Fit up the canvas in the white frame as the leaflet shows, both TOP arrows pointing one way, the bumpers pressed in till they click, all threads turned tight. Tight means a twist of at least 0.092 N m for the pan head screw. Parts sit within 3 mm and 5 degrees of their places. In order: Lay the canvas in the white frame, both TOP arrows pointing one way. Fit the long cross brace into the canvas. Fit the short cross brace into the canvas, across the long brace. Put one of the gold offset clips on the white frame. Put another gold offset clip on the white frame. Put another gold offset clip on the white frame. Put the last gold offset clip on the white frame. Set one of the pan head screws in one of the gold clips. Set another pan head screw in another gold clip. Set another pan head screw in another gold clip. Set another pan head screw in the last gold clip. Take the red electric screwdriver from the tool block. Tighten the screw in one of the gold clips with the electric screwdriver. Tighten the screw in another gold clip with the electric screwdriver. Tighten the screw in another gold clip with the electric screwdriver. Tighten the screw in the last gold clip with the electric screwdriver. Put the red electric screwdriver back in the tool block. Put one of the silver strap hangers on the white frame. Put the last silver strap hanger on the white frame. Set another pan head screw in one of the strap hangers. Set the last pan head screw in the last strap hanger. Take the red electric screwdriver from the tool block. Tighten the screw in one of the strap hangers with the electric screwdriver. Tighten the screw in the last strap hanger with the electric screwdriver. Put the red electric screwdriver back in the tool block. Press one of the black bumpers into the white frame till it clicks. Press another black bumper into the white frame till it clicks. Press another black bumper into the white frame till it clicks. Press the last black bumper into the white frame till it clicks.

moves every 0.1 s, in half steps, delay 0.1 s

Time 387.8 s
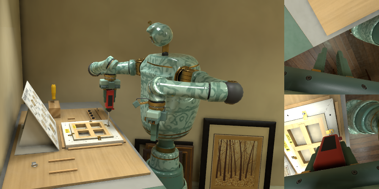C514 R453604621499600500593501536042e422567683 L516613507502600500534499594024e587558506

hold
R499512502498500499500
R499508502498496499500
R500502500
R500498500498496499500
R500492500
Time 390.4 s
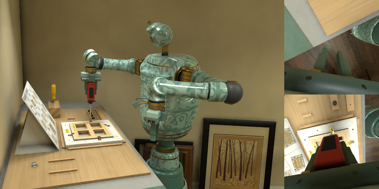C514 R424599635500600499594501534042e425560705 L516613507502600500534499594024e587558506

R501510503
R502504501
hold
hold
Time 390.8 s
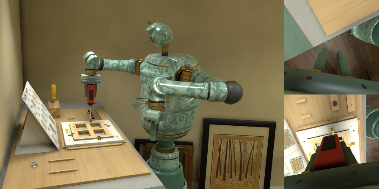C514 R424600635500600499594501534042e425561705 L515613507502600500534499594024e587558506

hold
R502500501
R502506501
R502510501
R500512500500500500500
R500512500
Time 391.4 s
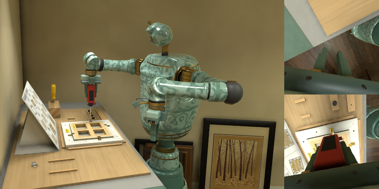C514 R424601635500600498594501534042e425562706 L516613507502600500534499594024e587558506

R500514500
R499516502
hold
R499516502
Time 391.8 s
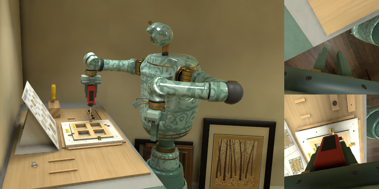C514 R424602635500600499594501534042e425562706 L516613507502600500534499594024e587558506

hold
R500516500
hold
R499516502
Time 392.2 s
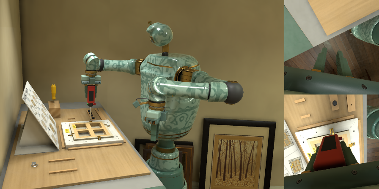C514 R424602635500600499594501534042e425562706 L516613507502600500534499594024e587558506

R499516502
hold
R500516500
hold
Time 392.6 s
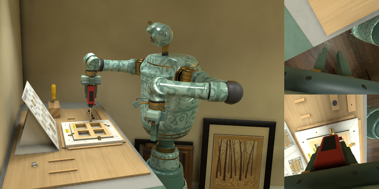C514 R424603635500600499594501534042e425562706 L516613507502600500534499594024e587558506

R500516500
hold
R499516502
hold
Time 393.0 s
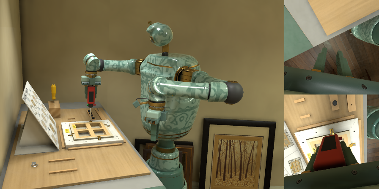C514 R424603635500600499594501534042e425563706 L516613507502600500534499594024e587558506

hold
R500516500
hold
R500516500
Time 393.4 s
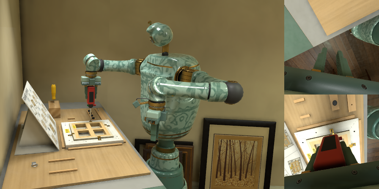C514 R424603635500600499594501534042e425563706 L516613507502600500534499594024e587558506

hold
R499516502
hold
hold
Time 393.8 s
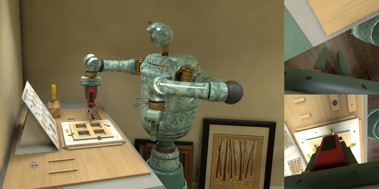C514 R424604635500600499594501534042e425563706 L516613507502600500534499594024e587558506

R500516500
hold
hold
hold
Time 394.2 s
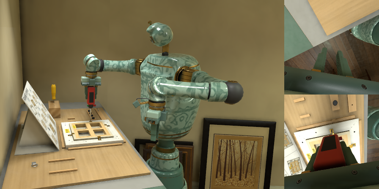C514 R424604635499600499594501535042e425563706 L516613507501600500534499594024e587558506

R499518502
hold
hold
R497516501
hold
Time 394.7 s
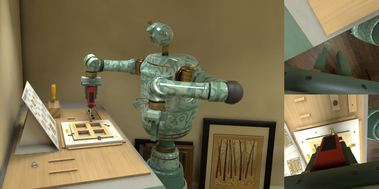C514 R424604635499600499594501535042e425563706 L516613507501600500534499594024e587558506

hold
R499514502498500499500
R499510502498496499500
R500504500500494500500
R500500500
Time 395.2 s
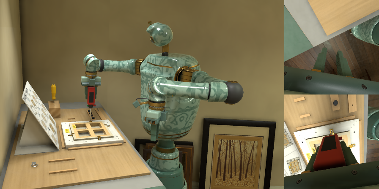C514 R424604635500600498593501536042e425563706 L516613507502600500534499594024e587558506

R500494500500498500500
R500488500
hold
hold
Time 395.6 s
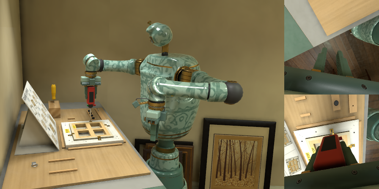C514 R424603635500600498592501538042e425562706 L515613507502600500534499594024e587558506

hold
R491482507
R480468514
R457464526
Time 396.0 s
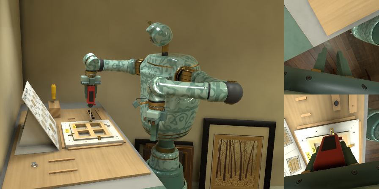C514 R423601636500600498592501538042e425560707 L515613507502600500534499594024e587558506

R434472537
R411476548500502500500
R400476555
R395476559502502501500
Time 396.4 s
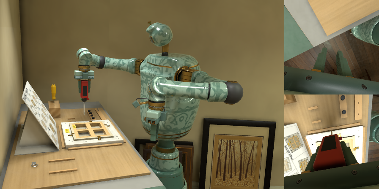C514 R408595644501600498593500538042e427556713 L515613507502600500534499594024e587558506

R393476560502504501500
R393478560
R393478560501502503500
R394476558501502503500
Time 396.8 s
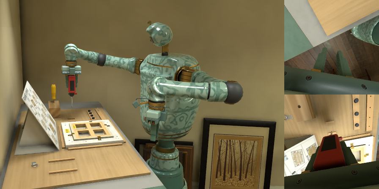C514 R386591657501600498593499536042e427552713 L515613507502600500534499594024e587558506

R397476556501502503500
R407478552501502503500
R418482544501502503500
R438490533
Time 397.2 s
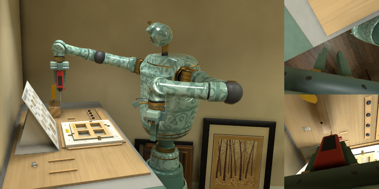C514 R365587669501600498594500535042e425547703 L515613507502600500534499594024e587558506

R463496520
R483498509
R496498502
hold
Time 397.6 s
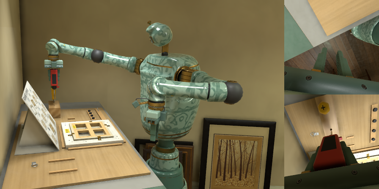C514 R358586672500600498594501535042e424546698 L515613507502600500534499594024e587558506

hold
R500508500
R500516500
R499520502
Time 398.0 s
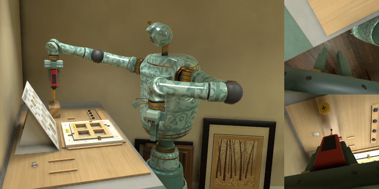C514 R358588673500600498594501535042e424547699 L515613507502600500534499594024e587558506

R501520503
R502520501
R503518499
hold
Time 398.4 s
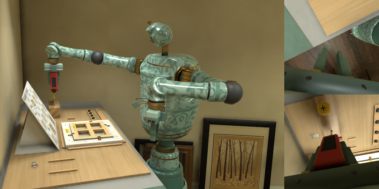C514 R358592673500600498594501535042e424549700 L515613507502600500534499594024e587558506

hold
R502496501
hold
R502498501
R500504500
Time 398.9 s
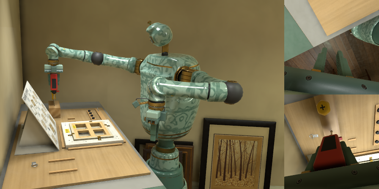C514 R358594673500600498594501535042e424550700 L515613507502600500534499594024e587558506

R500512500
R502516501
R502518501
R502534501
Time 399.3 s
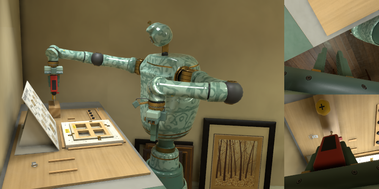C514 R358597673500600498594501535042e424552701 L515613507502600500534499594024e587558506

R502548501
R500550500501500503500
R500538500
R502520501
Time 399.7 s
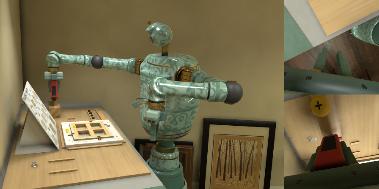C514 R358607673499600498594501534042e424558702 L515613507502600500534499594024e587558506

hold
hold
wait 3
R499496502
hold
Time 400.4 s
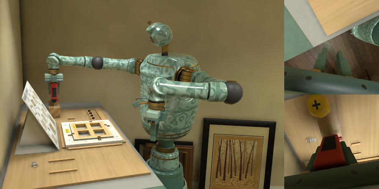C514 R358608673499600498594502534042e424558702 L515613507502600500534499594024e587558506

hold
hold
R499498502502500501522
hold
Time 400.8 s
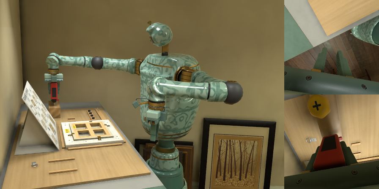C514 R357608673500600498594501534042e424558702 L515613507502600500534499594024e587558506

hold
R502500501500500500500
R502482501
R502448501
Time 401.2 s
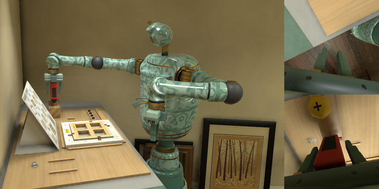C514 R357608673499600498594501534064e424558702 L515613507502600500534499594024e587558506

R501422498
R503416499
R504424500
R508440502
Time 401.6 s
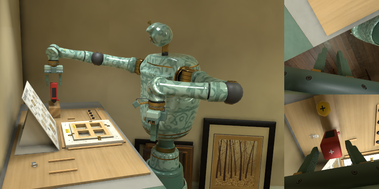C514 R358591673499600498594501534064e424549700 L516613507502600500534499594024e587558506

R519458504
R532472505
R544480508
R555480509
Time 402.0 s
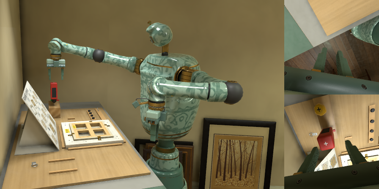C514 R364584673499600498594501534064e426546707 L516613507502600500534499594024e587558506

R572484512
R590490513
R604508517
R611536517
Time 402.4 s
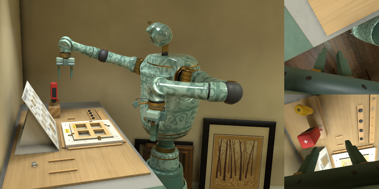C514 R378582675499600498594502534064e431547718 L515613507502600500534499594024e587558506

R608566517501500498500
R600586515
R588592512
R577588511
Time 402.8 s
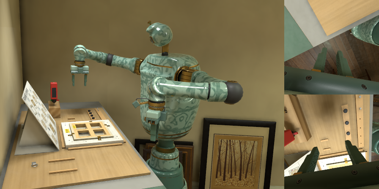C514 R400596678498600499594502534064e440555734 L516613507502600500534499594024e587558506

R564574510
R549554508
R529532506
R513514501
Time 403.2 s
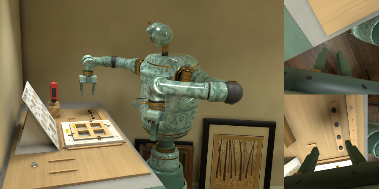C514 R412610680499600499594501534064e447559742 L516613507502600500534499594024e587558506

hold
hold
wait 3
B499501496
B498502489
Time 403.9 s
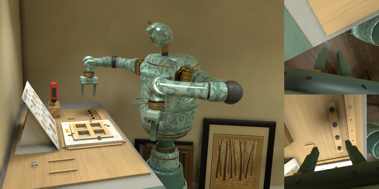C514 R412611680499600499594501534064e448559743 L516613507502600500534499594024e587558506

B497504480
B495505471
B494507463
B493508455
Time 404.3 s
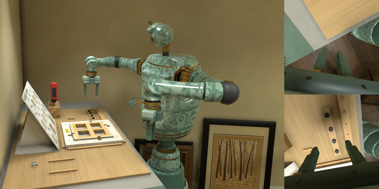C514 R418611688499600499596501528064e460559749 L509613508502600500540499592024e579558502

B491510448
B490511441
B490512435
B489513429
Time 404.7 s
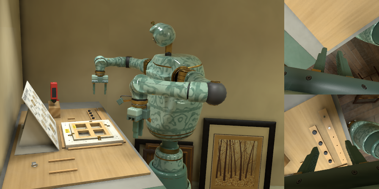C514 R433611705499600500599501512064e485559760 L494613513502600500554499584024e561558496

B488514425
R502500501 B487515421
B487516419
B486516416
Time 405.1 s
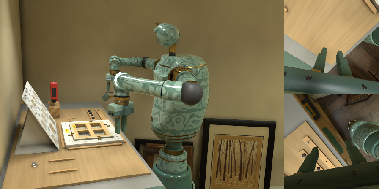C514 R454611723499600500600501493064e512559765 L477613523502600500569499572024e542558493

B486516414
B487516416
B487517415
B487516418
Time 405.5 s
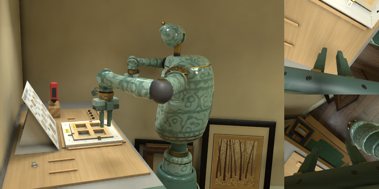C514 R486611739499600500595501468064e552559766 L459613539501600499585499553024e514558494

B487515419
B487515422
B488514427
B489513432
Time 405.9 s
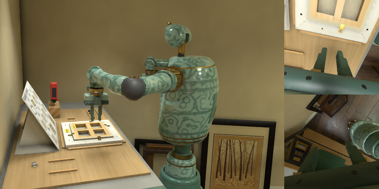C514 R523611747499600500583501445064e598559753 L444613561501600499596499529024e483558504

B490512438
B491511443
B492509452
B493508458
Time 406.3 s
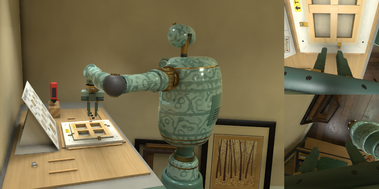C514 R545611746499600500573501432064e617559744 L438613575501600499599499513024e470558512

B494506467
B496504474
B497503483
B499502492
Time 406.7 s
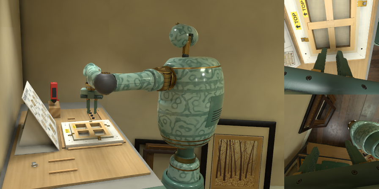C514 R560611744499600501566501425064e631559734 L436613586501600499600499503024e461558519

hold
hold
hold
hold
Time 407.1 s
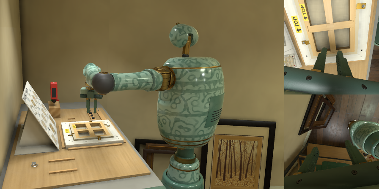C514 R562611744499600501565501424064e633559732 L435613587501600499600499501024e459558520

hold
hold
L491506476500466500510
L485514451500430500500
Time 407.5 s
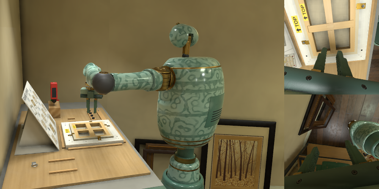C514 R562611744499600501565501424064e633559733 L435613587501600499600499503024e459558520

L480518439503414499500
L478518438503414499500
L477518440500414500500
L479518441500414500500
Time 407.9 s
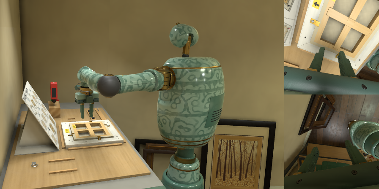C514 R562611744499600501565501424064e633559733 L430617573501600500574499567034e467559511

L481518442500416500500
L480518439500416500500
L480518439500416500500e524506479
L479518441500414500500e523508481
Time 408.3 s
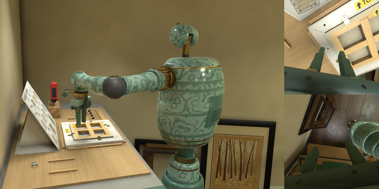C514 R562611744499600501565501424064e633559733 L426621562501600500529499596034e472559507

L479516441500414500500e521508484
L479516441499414502500e518504485
L479518441499416502500e516504489
L477518440500414500500e512506491
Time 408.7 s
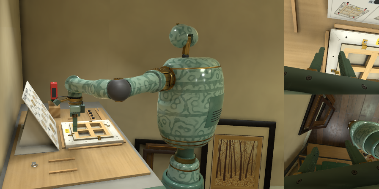C514 R562611744499600501565501424064e633559733 L422624549500600500467500594034e477561504

L478518438500414500500e511506493
L479518441498416499500e510506492
Re501500498 L481518442498416499500e506508497
L480518439500414500500
